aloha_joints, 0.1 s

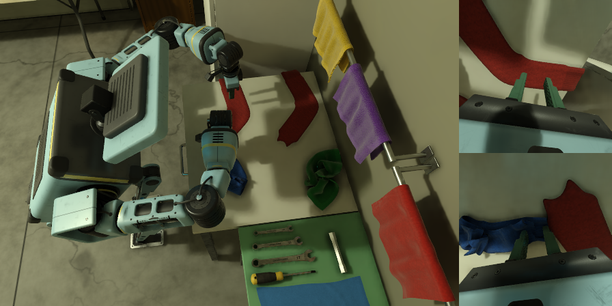R joints 141 12 -101 93 -79 85 -116, 506 -17 138, 3 -8 -100, -26 96 -9, 31. L joints 130 40 -79 92 93 -103 54, 568 225 196, 1 1 -100, -3 100 1, 36. Torso joints 253. Base. Camera 445 -549 1212, 6 44 -90, 99 -16 -1
[2.273, 0.700, -1.387, 1.609, 1.625, -1.798, 0.949, 0.32, 2.455, 0.212, -1.769, 1.631, -1.376, 1.492, -2.027, 0.28, 0.253, 0.000, 0.000, 0.000]

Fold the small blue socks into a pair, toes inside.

[2.273, 0.699, -1.387, 1.607, 1.625, -1.798, 0.948, 0.32, 2.448, 0.214, -1.773, 1.634, -1.382, 1.487, -2.027, 0.28, 0.253, 0.000, 0.000, 0.000]
